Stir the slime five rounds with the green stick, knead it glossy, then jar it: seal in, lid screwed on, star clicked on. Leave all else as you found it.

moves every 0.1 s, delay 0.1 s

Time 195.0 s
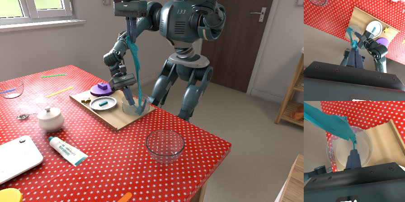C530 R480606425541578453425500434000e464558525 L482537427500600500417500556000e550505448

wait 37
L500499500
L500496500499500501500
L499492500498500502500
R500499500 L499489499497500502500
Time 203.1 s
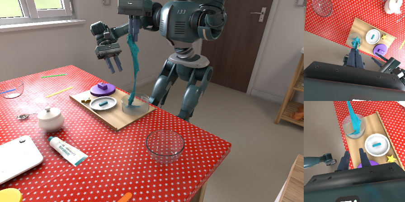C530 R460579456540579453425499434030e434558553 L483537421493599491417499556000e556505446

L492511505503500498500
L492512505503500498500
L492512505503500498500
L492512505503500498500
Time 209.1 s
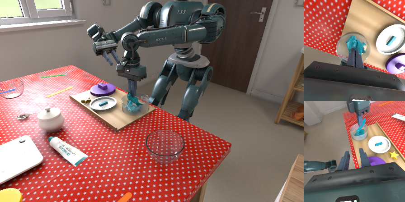C530 R456574471554557438425500434030e430567575 L480593422500600500417500555000e553532442

L502517502
L502517501
L502516501
L501516501
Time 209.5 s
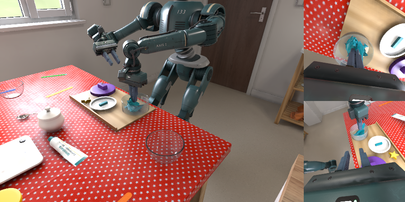C530 R456574471554557438425500434030e430568575 L481600423500600500417500555000e553535442

L501516501
L501514501
L501511501
L501508500
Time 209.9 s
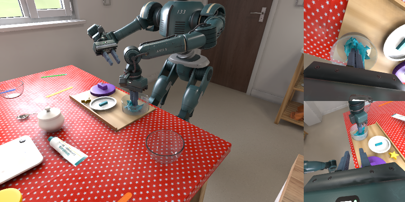C530 R456574471554557438425500434030e430568575 L481605423499600500417500555000e553537442

L501505500
hold
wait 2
L501499500
L501496500500500500538
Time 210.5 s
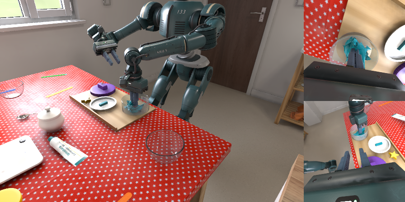C530 R456574471554557438425500434030e430568575 L481606423499600500417500555000e553537442

L500496500
hold
hold
hold
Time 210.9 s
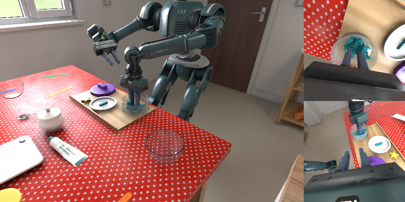C530 R456574471554557438425500434030e430568575 L481605423499600499417500555027e554537441

hold
L500499500
L500495500
L500491500
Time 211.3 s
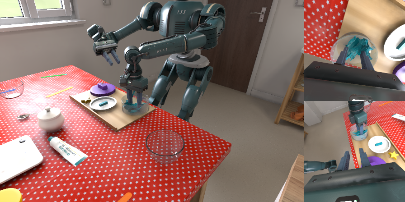C530 R456574471554557438425500434030e430568575 L481604423499600499417500555038e554537441

L500486500
L500483500
L500482502500498500500e501488499
L500482504501496500500
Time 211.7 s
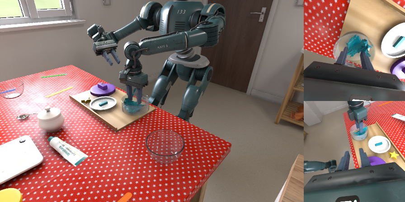C530 R456574471554557438425500434030e430567575 L481598423499600499417500555038e555533441

L500480507500493500500
L501480511500489500500
L501479514500486500500
L501479515500485500500
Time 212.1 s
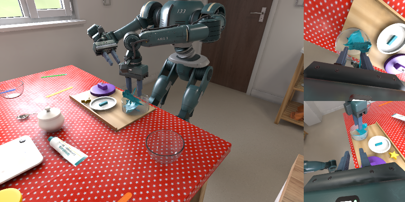C530 R456574471554557438425500434030e430567575 L481590427499600499410500544038e556529440

L500482514500487500500
L501486511501489500500
L501493506
L500497501500498500500
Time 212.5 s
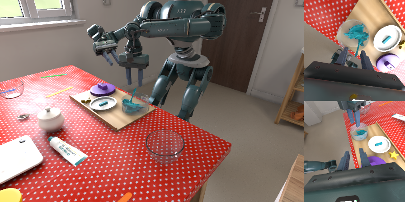C530 R456574471554557438425500434030e430567575 L482583432499600500404499527038e557526440

hold
hold
L499505504500502499497
L499510508500504500496e498502500
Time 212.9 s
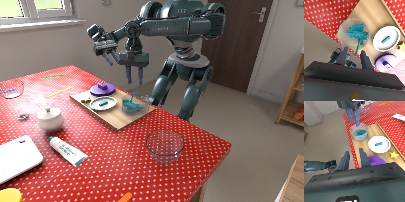C530 R456574471554557438425500434030e430567575 L482583432499600499404499527038e557526440

L498515512500506500500e497502501
L498516514500506500497e497504501
L497517513500506500500
L497516511500505500500
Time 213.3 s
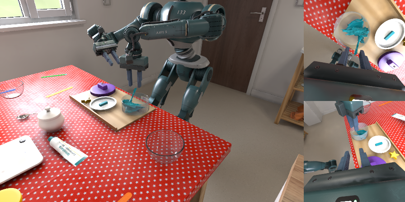C530 R456574471554557438425500434030e430568575 L481589437500600499406500535031e556528441

L499516507501503500500
L500514504
L500511501
L500508500
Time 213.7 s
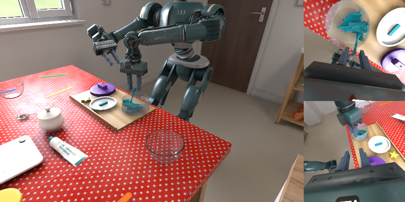C530 R456574471554557438425500434030e430568575 L480595440499600500408499538031e555531441

hold
L500502500
hold
L500500500500500500497
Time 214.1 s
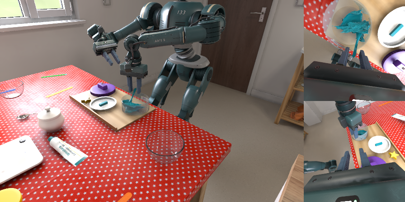C530 R456574471554557438425500434030e430568575 L480597440499600500408499538031e555532441

L500500500500500500496
hold
L500500500500500500497
hold
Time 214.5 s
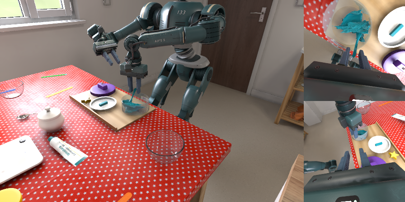C530 R456574471554557438425500434030e430568575 L480597440499600500408499538024e555532441

L500500500500500500497
hold
L500500500500500500497
hold
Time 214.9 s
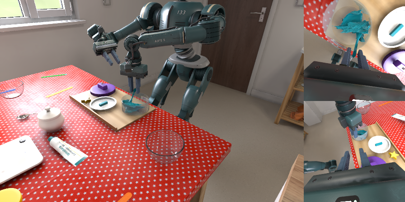C530 R456574471554557438425500434030e430568575 L480597440499600500408499538018e555532441

L500500500500500500497
hold
L500500500500500500497
hold
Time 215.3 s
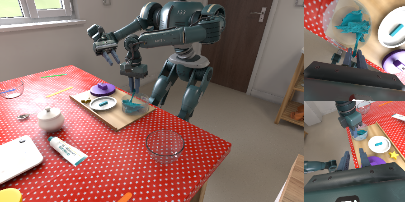C530 R456574471554557438425500434030e430568575 L480597440499600500408499538012e555532441

L500500500500500500497
hold
L500500500500500500497
hold
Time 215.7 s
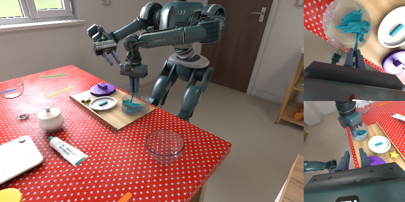C530 R456574471554557438425500434030e430568575 L480597440499600500408499538001e555532441

L500500500500500500497
hold
hold
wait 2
L502498497500504500500
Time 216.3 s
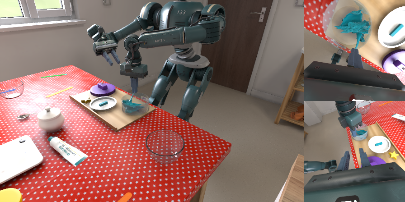C530 R456574471554557438425500434030e430568575 L480597440499600500408499538000e555532441

L504497494500508500500
L507497490500513500500
L508499488500516500500
L509502486500519500500
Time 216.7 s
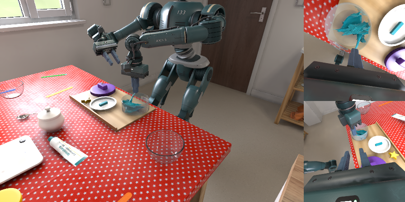C530 R456574471554557438425500434030e430568575 L482596437499600500414499551000e558532440

L509505486500519500500
L508507488500517500500e506501498
L506509490500513500500
L503511493499509500500
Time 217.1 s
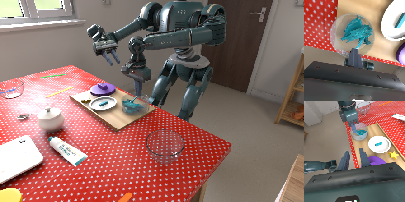C530 R456574471554557438425500434030e430567575 L486598432499600500430499571000e560532439

L501514496500506500500
L500514499500505500500
L500514499500504500500
L500512499
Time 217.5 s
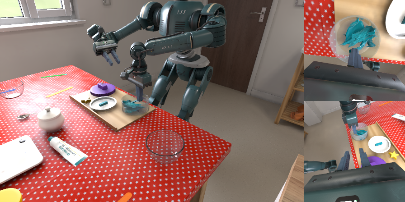C530 R456574471554557438425500434030e430568575 L486603430499600500436499577000e560536439

L500510499500501500500
L500505500500501500500
L500502500
hold
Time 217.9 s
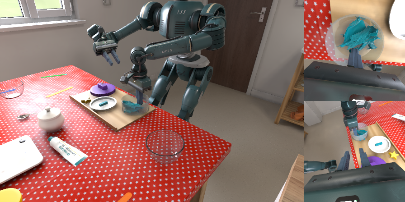C530 R456574471554557438425500434030e430568575 L486607430499600500438499578000e560537439

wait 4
L501500500
L503500500
L505500499
L505501499
L505501499
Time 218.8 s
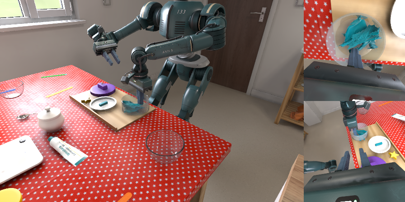C530 R456574471554557438425500434030e430568575 L487607430499600500438499578000e562537439

L504500500
hold
L501500500500500500530
hold
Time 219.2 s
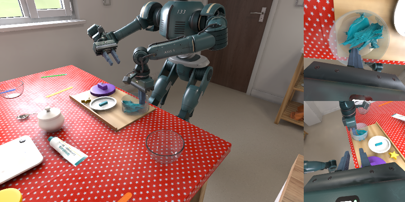C530 R456574471554557438425500434030e430568575 L489607430499600500438499578000e563537438

hold
hold
hold
hold
hold
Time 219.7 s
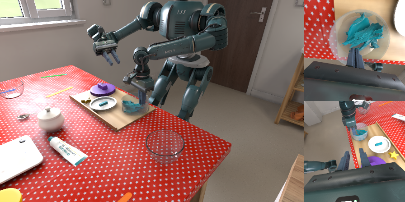C530 R456574471554557438425500434030e430568575 L489607429499600500438499578011e563537438

hold
hold
hold
hold
L499496500
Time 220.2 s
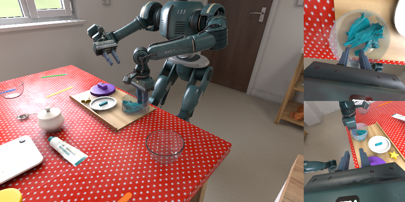C530 R456574471554557438425500434030e430568575 L489607429499600500438499578030e563537438

L499492500
L499488500
L499485499
L498483499500498500500
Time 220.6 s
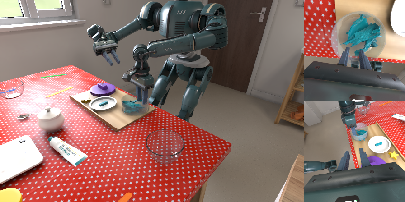C530 R456574471554557438425500434030e430568575 L488602429499600500438499578030e563535438

L498482499500496500500e498488500
L498479500500492500500
L497476499500489500500
L497476500500486500500
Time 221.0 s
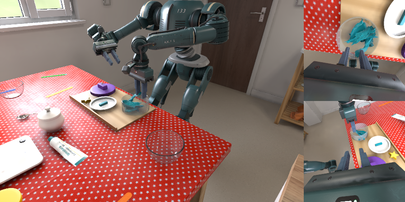C530 R456574471554557438425500434030e430567575 L488593429499600500430499571030e562530438

L497475499500485500500
L498478500500487500500
L498482500500490500500
L499490500500494500500
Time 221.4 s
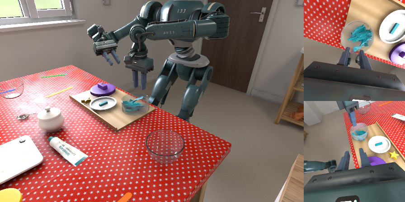C530 R456574471554557438425500434030e430567575 L487584429499600500418499557030e562526439

hold
hold
L497504500500502500497
L494508501500503500500
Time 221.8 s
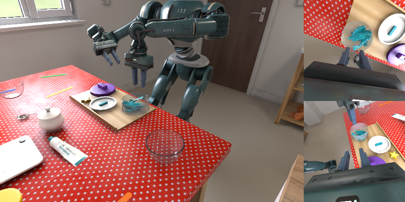C530 R456574471554557438425500434030e430567575 L486584429499600500417499556027e561526439

L490512502500505499497
L489514502500506500500
L488515503500506500497
L488515503500506500500
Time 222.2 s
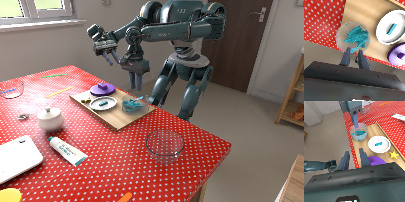C530 R456574471554557438425500434030e430567575 L482589430499600500422499562021e557529440

L488515503500506500497
L489515502499505500500
L491515501499504500497e490504504
L494516501500503500500
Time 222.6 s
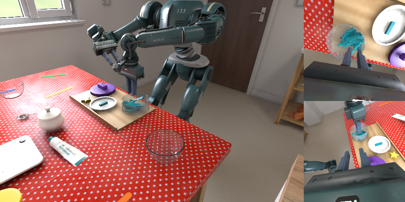C530 R456574471554557438425500434030e430567575 L477596431500600500427500568015e551532442

L496515500500502501497
L499516501
L500516500500500500497
L500517500
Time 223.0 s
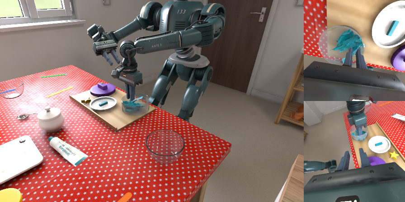C530 R456574471554557438425500434030e430567575 L476603431499600500428500569008e550536443

L500514500500500500497
L500511500
hold
L500503500
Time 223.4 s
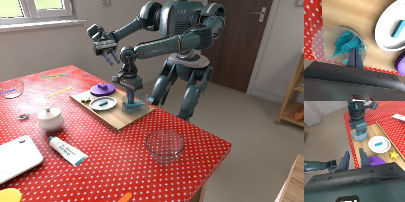C530 R456574471554557438425500434030e430567575 L476607431499600500428499569000e550538443

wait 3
L501500500
L501499500
L502499498
L503500497
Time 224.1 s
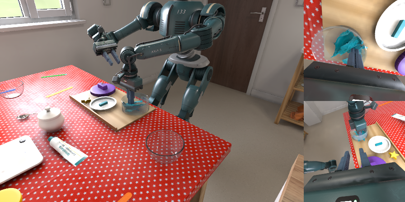C530 R456574471554557438425500434030e430568575 L476607431499600500428499569000e550538443

L504500495
L505500494
L506500493
L506500494
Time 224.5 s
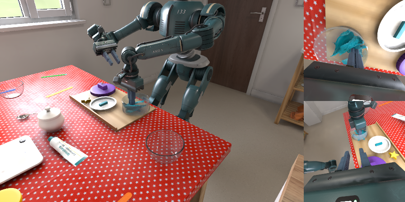C530 R456574471554557438425500434030e430568575 L478606429499600500428499569000e552538442

L505501495
L504501496
L502500497
hold
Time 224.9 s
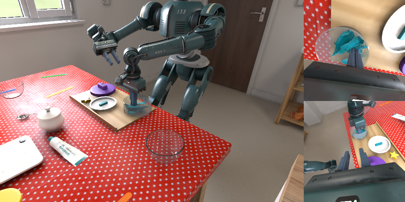C530 R456574471554557438425500434030e430567575 L480607427499600500428499569000e553538442

hold
hold
L500497500
L499493500
L499488499
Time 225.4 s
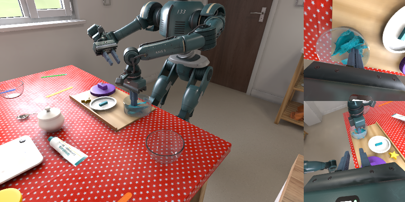C530 R456574471554557438425500434030e430568575 L480606427499600500428500569000e553537442

L498486499e499490500
L498486501
L497489502
L495493505
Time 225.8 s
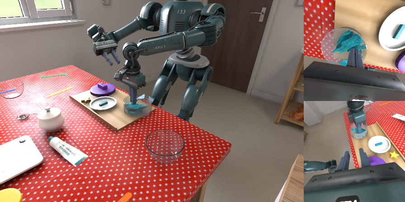C530 R456574471554557438425500434030e430568575 L479600427499600500428500569000e553534442

L492497507
L491499508
L491500508
L491500508
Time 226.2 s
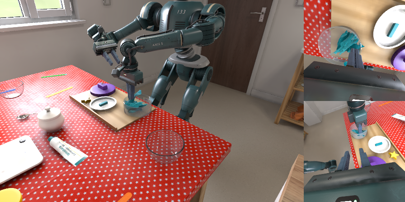C530 R456574471554557438425500434030e430568575 L476599430499600500428500569000e550534443

L491500509
L493500507
L495500505
L498496502
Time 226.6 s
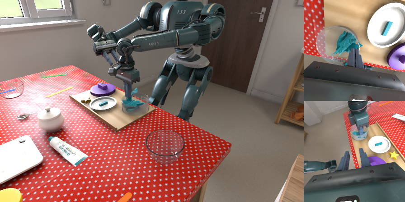C530 R456574471554557438425500434030e430568575 L473599433499600500428500569000e547534445

L501491499500500500540
L505485496500499500540
L508481495500498500539
L513476495500496500500e514483494
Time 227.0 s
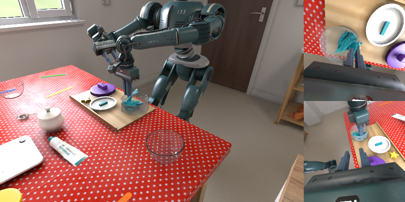C530 R456574471554557438425500434030e430568575 L474594432499600500427500569016e549532444

L517472495500493500500e518481493
L520468495500492500500
L521468495500492500500
L518472495501492500500
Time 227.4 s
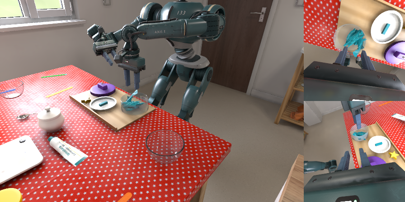C530 R456574471554557438425500434030e430568575 L481582430499600499421500561042e558524440

L514479496501494500500
L508488498500497499500
L503496499500499499500
hold
